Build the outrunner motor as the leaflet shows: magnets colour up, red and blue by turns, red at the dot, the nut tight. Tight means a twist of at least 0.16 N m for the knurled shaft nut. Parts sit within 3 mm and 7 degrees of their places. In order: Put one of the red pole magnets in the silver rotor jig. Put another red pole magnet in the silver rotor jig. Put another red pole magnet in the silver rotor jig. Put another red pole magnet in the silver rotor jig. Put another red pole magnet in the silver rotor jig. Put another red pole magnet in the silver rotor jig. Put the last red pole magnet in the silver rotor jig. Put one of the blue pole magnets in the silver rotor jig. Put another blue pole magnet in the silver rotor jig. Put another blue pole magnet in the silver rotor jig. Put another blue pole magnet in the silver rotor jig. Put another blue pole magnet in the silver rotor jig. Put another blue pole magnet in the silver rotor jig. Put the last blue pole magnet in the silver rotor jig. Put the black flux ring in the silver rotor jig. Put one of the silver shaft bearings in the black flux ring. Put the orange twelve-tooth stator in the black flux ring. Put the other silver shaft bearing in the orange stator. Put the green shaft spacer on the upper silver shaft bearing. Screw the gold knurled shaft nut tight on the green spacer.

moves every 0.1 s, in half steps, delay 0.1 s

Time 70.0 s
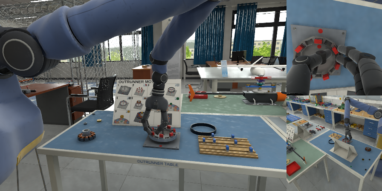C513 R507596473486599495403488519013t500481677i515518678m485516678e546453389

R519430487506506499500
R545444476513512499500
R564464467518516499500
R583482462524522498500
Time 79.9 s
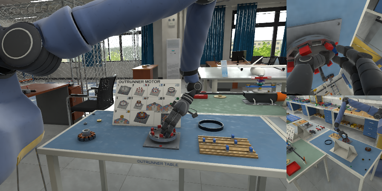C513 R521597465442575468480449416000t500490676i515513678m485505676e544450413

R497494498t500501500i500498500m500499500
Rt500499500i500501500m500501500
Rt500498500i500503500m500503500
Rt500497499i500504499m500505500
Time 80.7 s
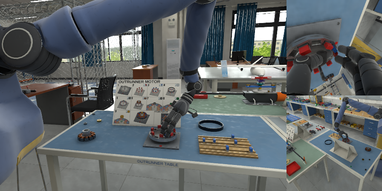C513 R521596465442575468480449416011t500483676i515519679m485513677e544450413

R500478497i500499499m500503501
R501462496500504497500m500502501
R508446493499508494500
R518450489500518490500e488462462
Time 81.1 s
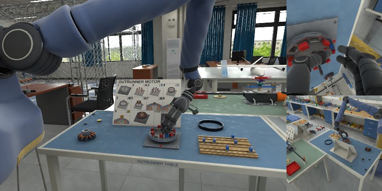C513 R522591465443576469478450416014t500481676i515518678m485517678e543447411

R530472483499528487500e490466453
R539490477500534483500e488468452
R545496476499540482500e486466448
R553494472500550480500e481460439
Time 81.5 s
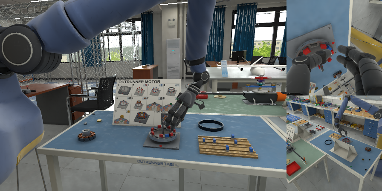C513 R530586462446582481456453424014t500481676i515518678m485517678e540438401

R561494468503558480500e474454431
R570494462504566478500e469450427
R581496458507578480500e466452428
R589496456510586483500e467458431
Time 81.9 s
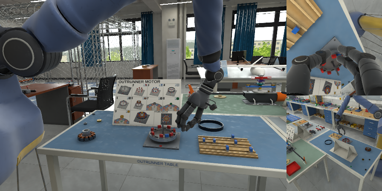C513 R544586456455589504421462452014t500481676i515518678m485517678e534427387

R592496453514590488500e473472435
R592498453519590494500e481486444
R593498452523590502500e493502452
R592500453525588506500e504518464
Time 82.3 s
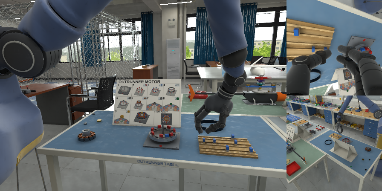C513 R562586448471590533405469501014t500481676i515518678m485517678e527419374

R589504456529582511500e518534476
R576516461529572511500e531552485
R553536472523550509500e537568477
R531546485515530506500e536572474
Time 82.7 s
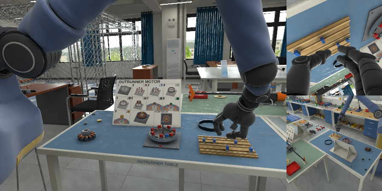C513 R583588439494579561425456550014t500481676i515518678m485517678e529423369

R511538495
R501522498503504500500
hold
hold
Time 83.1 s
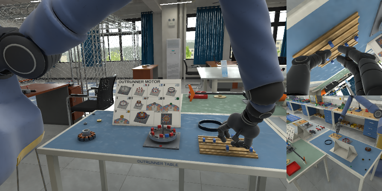C513 R586596437498576565431451554014t500481676i515518678m485517678e533432365

hold
hold
R499498502
hold
R498498503
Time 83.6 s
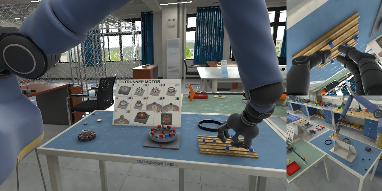C513 R586596438498576566431452554014t500481676i515518678m485517678e533432365

hold
R499498502
hold
hold
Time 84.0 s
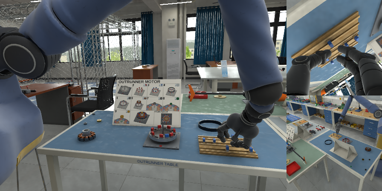C513 R586596438498576565431452554014t500481676i515518678m485517678e534432365

R497504500
R497512500
R497518500
R498520499t500503501i500497501m500495500
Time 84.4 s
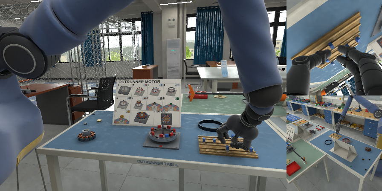C513 R586598438498576565431452554014t500481676i515518678m485517678e534433365

R497518500t500504501i500496501
R497510500t500505500i500495500m500494500
R498502499t500506500i500494500m500494500
Rt500506500i500494500m500494500
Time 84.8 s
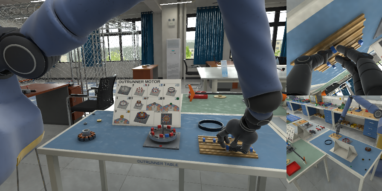C513 R586602439498575566431452554006t500485677i515514679m485513678e536437366

Rt500501499i500498499m500499499
R498498499t500504497i500496497m500498498
Rt500507496i500493496m500496497
Rt500509496i500492497m500495498
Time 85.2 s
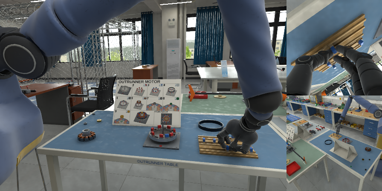C513 R586602438498576566431452554001t500487677i515513678m485508677e536437366

hold
hold
R497496498i500491496m500498499
hold
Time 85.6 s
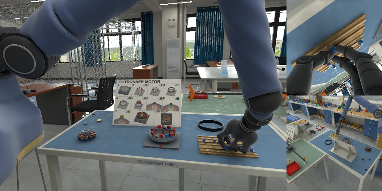C513 R586602438498576566431452554000t500489676i515513678m485504676e536437366

hold
R498496499
hold
hold
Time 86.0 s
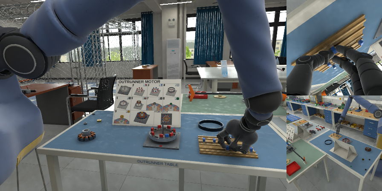C513 R586602438498576566431452554000t500489676i515512678m485504675e536437366

R498492499
R497484498
R492472501
R481462509500502500500
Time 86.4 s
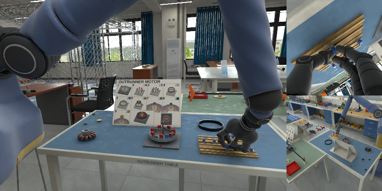C513 R585600438498576565431452554000t500489676i515512678m485504675e535436366

R458458524500506500500
R434456539500508500500
R413466550500510500500
R402476559500512500500e486472512
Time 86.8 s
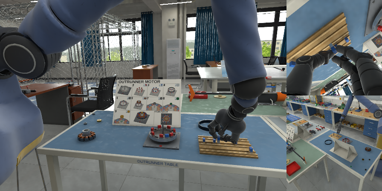C513 R575592444502576566434452557000t500489676i515512678m485504675e530427365

R398488561500512500500
R396494560500512500500
R395496562500512500500
R398496561500510500500
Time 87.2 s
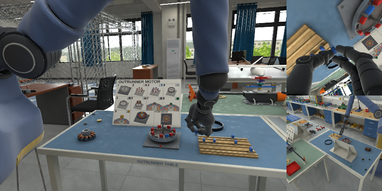C513 R554590457508576565439452563000t500489676i515512678m485504675e527421367

R405496554502510501500
R418496547502510501500
R445496531
R471496516500502500500
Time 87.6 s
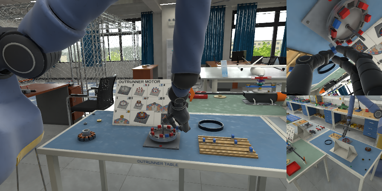C513 R535590469513575564444452568000t500489676i515512678m485504675e529423368

R488498503
hold
hold
hold
R498496499500502500500
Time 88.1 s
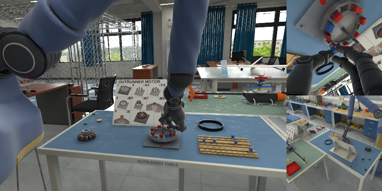C513 R533590470513576564445452568000t500489676i515512678m485504675e530424369

R497498500498504499500
R497502500496502499500
R497506500
R498508499
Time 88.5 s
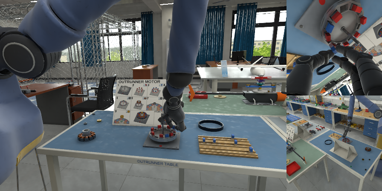C513 R533590470515576563446453570000t500489676i515512678m485504675e530424370

R498508499
R497508498
R497508498
R498508499
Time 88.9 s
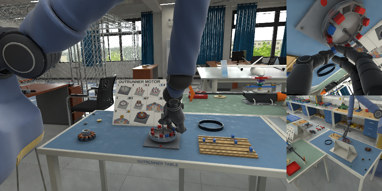C513 R533592470514577562446453570000t500489676i515512678m485504675e531426371

R498508499
R498508499
R498508499
R498508499
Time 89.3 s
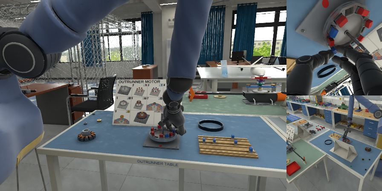C513 R533595470514577562446453570000t500489676i515512678m485504675e533428371

hold
hold
Rt500506498i500490497m500499500
Rt500503499i500495499
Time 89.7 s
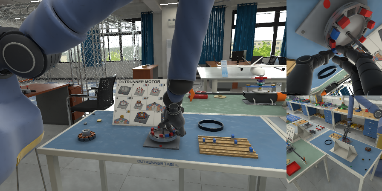C513 R533597470514577562446453570000t500489675i515513678m485504675e534430371

R498494499t500500499i500501500m500501500
Rt500498500i500502500m500502500
Rt500497500i500503500m500503500
Rt500496500i500504499m500504500
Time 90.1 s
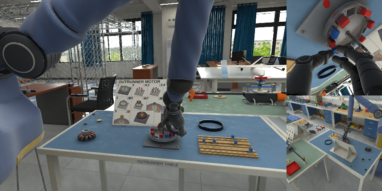C513 R533596470514577562446453570000t500488676i515514678m485504675e533429371

Rm500504500
Rt500497500i500501500m500508501
R496494499t500497501m500508502
R497484500m500507502
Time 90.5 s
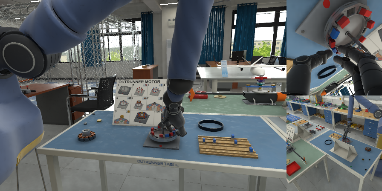C513 R533596470514577562446453570007t500484676i515517678m485510676e533429371

R501470498e487478501
R509464494m500503501e481470499
R523464489501498498500e480470493
R557478480500490500500
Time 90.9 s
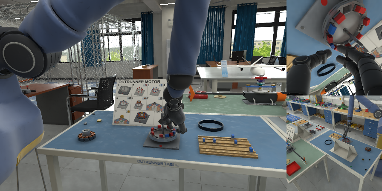C513 R534592470515577562446454570012t500482677i515517678m485516678e530424371

R593490469502486501500
R613498461502482501500
R621500457502480501500i500501500
R620498459502482501500
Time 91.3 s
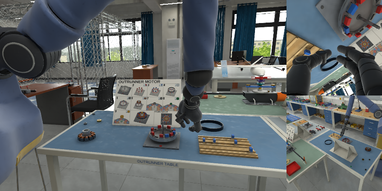C513 R551589464508576564439453564013t500482677i515517678m485517678e528422368

R610500462503484500500e522532504
R584512470501488498500
R554524480501492498500
R524528491
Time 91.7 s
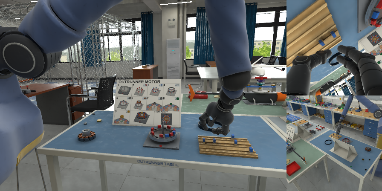C513 R574590456500576565432452555013t500482677i515518678m485517678e531426368

R508522496
R497512500
hold
hold
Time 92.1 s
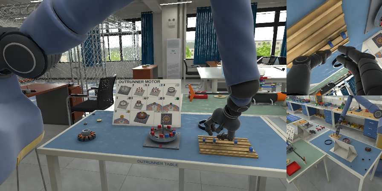C513 R578596455499575566431452554013t500482677i515518678m485517678e534432369

hold
R498504499
R498512499
R498518499500498500500
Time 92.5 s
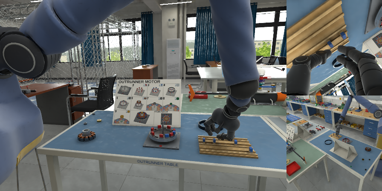C513 R578596455499575566431452554013t500482677i515518678m485517678e534432369

R498520499t500504500i500495500m500496500
R497518500t500505500
R497510500t500505500i500495500m500495500
R498502499t500505500i500494500m500495500
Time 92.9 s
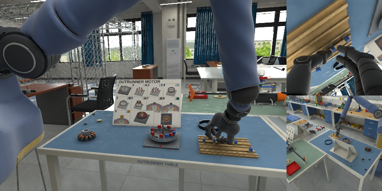C513 R578601455498575566431452554008t500485677i515515678m485515678e537436370

Rt500505500i500499500m500495500
Rt500499500m500495500
Rt500502499i500496499m500499500
Rt500505497i500492497m500498498
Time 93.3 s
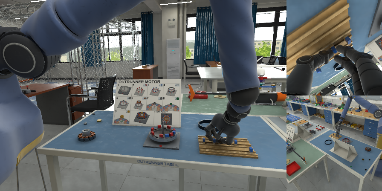C513 R578601455498575566431452554001t500488677i515514679m485509678e537436370

Rt500510496i500490496m500496497
Rt500510495i500490496m500495497
R497486500t500509496m500497499
R497472500
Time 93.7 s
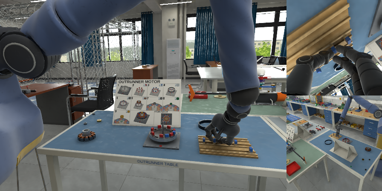C513 R578602455498575566431452554000t500489676i515512679m485506675e537436370

R494450505500498500500
R489438515498494499500
R476448542497484500500
R461468570497474500500
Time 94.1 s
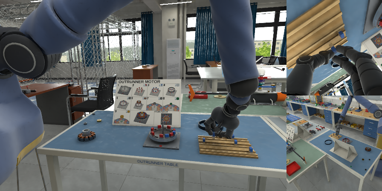C513 R577593457498576565430452553000t500489676i515513679m485505676e533430369

R444488586496466499500e514510548
R432496586497462500500e517514555
R418496574500460500500
R409494557500458500500
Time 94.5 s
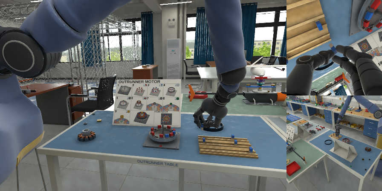C513 R566589474483577561419454536000t500489676i515513679m485505676e534428378

R397494539502458501500
R391496524503462502500
R405496512503468502500e506506529
R425496504503474502500
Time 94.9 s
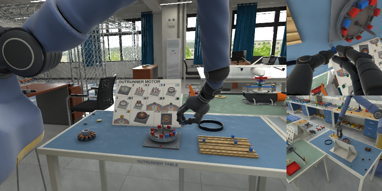C513 R544589483466577554412453511000t500489676i515513679m485505676e535428385

R456496500
R480498500502494501500
R494502498
R498510499
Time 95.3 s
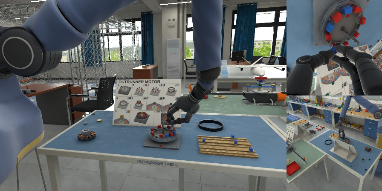C513 R533589484459576551412453500000t500489676i515513679m485505676e535427388

R500514497
R500516497
R498510499
hold
